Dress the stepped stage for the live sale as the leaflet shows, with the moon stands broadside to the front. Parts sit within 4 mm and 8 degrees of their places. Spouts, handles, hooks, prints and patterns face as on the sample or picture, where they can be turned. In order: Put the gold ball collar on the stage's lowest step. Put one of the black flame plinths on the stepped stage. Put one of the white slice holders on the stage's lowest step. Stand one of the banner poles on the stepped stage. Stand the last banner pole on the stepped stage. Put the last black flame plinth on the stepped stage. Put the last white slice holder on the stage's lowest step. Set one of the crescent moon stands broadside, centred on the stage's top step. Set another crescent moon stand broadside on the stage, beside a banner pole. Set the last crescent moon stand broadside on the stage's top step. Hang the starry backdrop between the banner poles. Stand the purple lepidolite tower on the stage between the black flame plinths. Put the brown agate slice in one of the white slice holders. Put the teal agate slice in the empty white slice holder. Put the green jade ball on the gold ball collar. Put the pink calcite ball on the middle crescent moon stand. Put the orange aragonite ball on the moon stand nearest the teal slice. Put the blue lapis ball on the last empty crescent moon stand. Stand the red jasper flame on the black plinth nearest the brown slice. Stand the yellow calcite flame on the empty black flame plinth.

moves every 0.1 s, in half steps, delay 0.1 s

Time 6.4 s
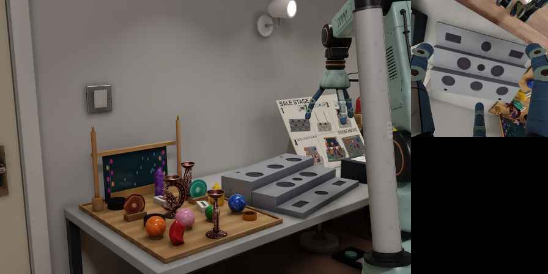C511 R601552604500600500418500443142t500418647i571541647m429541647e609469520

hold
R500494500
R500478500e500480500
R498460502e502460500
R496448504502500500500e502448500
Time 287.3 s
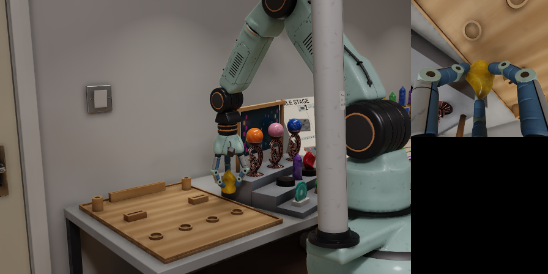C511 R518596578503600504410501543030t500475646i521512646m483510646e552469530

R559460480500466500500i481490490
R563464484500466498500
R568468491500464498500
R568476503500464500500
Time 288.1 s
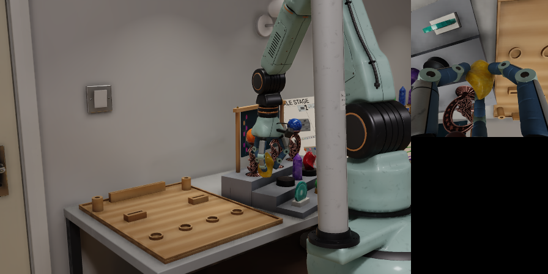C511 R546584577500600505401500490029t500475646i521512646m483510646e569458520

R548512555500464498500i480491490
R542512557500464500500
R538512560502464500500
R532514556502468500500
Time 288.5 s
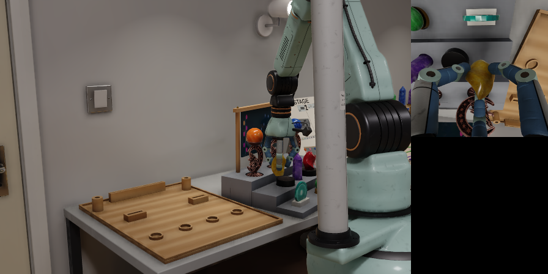C511 R558587590499600504408500461029t500476646i520512646m483510646e573462530

R525514548502474500500
R518510533502482498500
R511506519500488498500
R505504508500494500500
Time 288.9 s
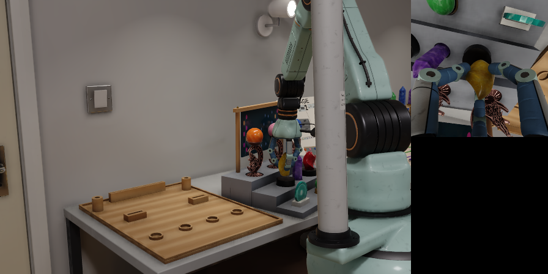C511 R563590599498600504416501446029t500476646i520512646m483510646e574465536

hold
hold
hold
hold
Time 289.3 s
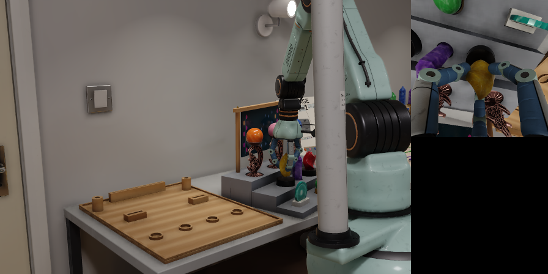C511 R563590600498600504417501444029t500476646i520512646m483510646e574466537

hold
R500500502496500500500
R502504502494500502500
R502508502
R502506500
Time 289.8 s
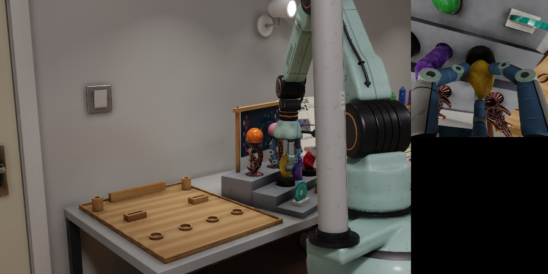C511 R563591600497600502417499444029t500476646i520512646m483510646e574467538

R500506500
R500506500
R500506500
R500506500i479492490
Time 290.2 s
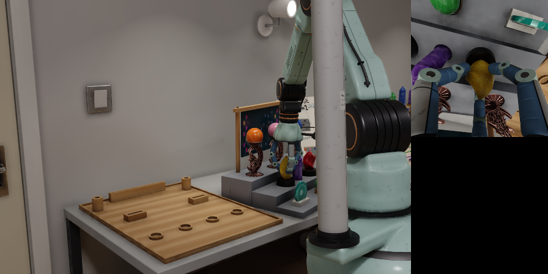C511 R564593600497600502417499444029t500476646i520512646m483510646e574468539

hold
R500498500
hold
hold
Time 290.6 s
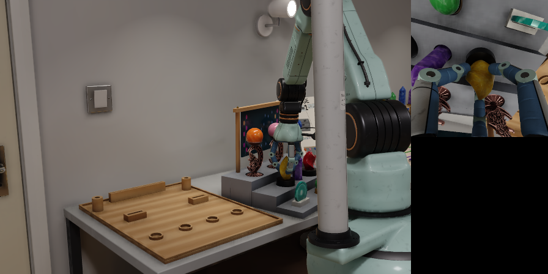C511 R564593600497600502417499444029t500476645i520513646m483510646e574468539

Rt499513495i480491490m520490490
hold
hold
R500500498t500507497i488495495m512494494
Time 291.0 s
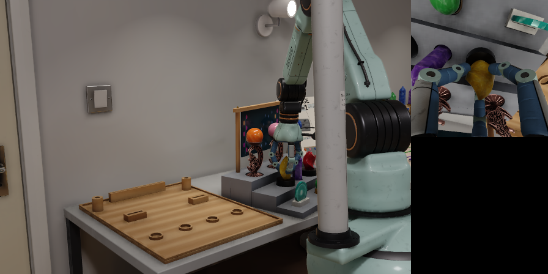C511 R564593600497600502417499444029t500476646i520513646m482510646e574468539

Rt500501500i499499500m501499500
Rt500498500i502501500m498501500
Rt500496500i503502500m497502500
Rt500491500i508505500m489507500
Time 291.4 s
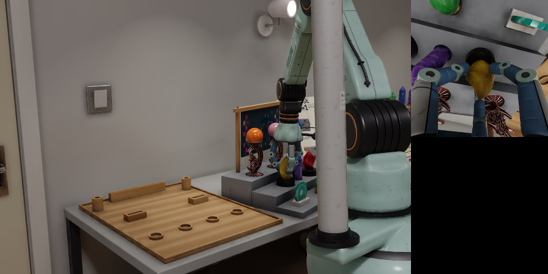C511 R564593600497600502417499444033t500474646i522513646m481511647e574468539

Rt500489500i509505500m486508499
Rt500494501m490506500
Ri504501500m496502500
R500496500
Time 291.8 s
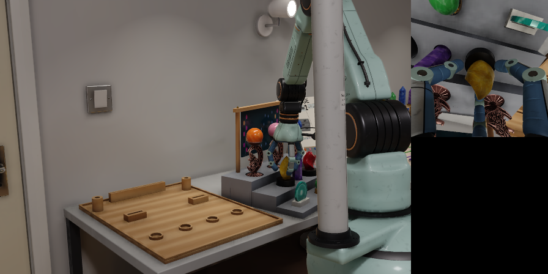C511 R564593600497600502417499444055t500464646i530518646m469518646e574468539

R500484500
R500468502
R500450500
R500446498
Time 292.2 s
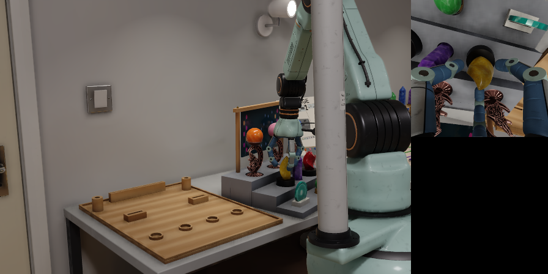C511 R564588600497600502417499444055t500465647i531518646m469518647e575466537

R504456494
R513468481t500492500i507504500m493504500
R525468462
R538462443498500498500
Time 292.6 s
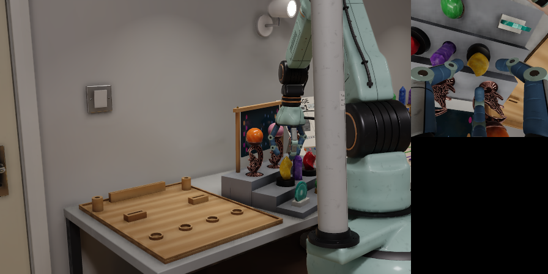C511 R565579597497600502417499444061t500461647i533519646m467519647e576462530

R545458431
R549458426498498498500
R551458424
R549460428498500498500
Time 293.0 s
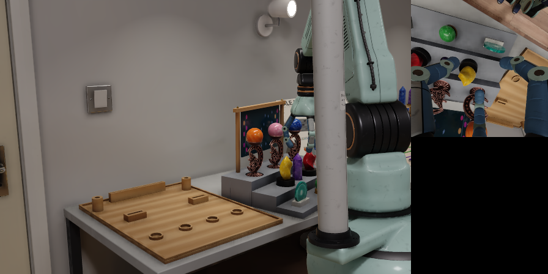C511 R577568580498600501418499443070t500457647i537522646m463521647e581453510

R545464433
R536472445498500496500
R525482462
R513490481
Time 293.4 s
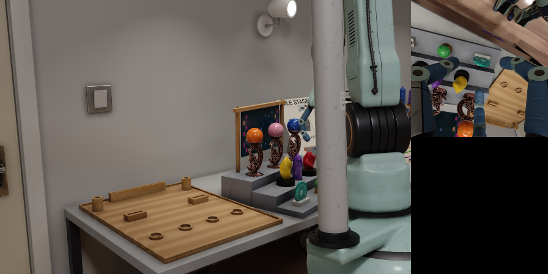C511 R584563568499600501417500444070t500457647i537522646m463522647e583450498

R506496494
hold
hold
hold
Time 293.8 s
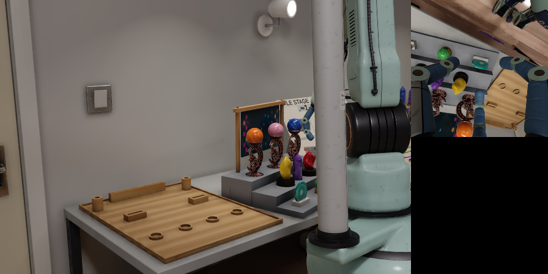C511 R586562567500600500418500443070t500457647i537522646m463522647e583450495

hold
hold
hold
hold
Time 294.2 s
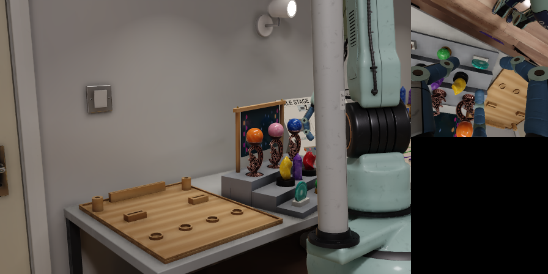C511 R586562567500600500418500443070t500457647i537522646m463522647e583450495

hold
hold
hold
hold
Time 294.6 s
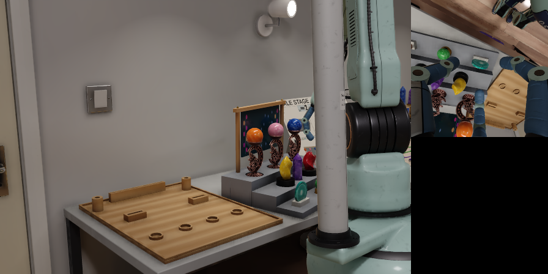C511 R586562567500600500418500443070t500457647i537522646m463522647e583450495

done
